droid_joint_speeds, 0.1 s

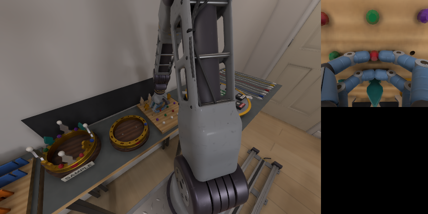R joints 24 26 123 5 26 -119, 739 -180 0, 10 0 -99, 0 100 0, 12, tips 18 -14 131, 18 14 131, -18 6 131, -18 -6 131. Torso joints 344. Camera 301 139 487, 60 -46 -65, -61 -79 0

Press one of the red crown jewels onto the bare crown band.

[0.00, 0.00, 0.00, 0.00, 0.00, 0.00, 1.00, 0.000, 0.010, -0.008, 0.000, -0.018, -0.014, 0.000, -0.019, -0.010, 0.000, 0.014, -0.010, 0.000]
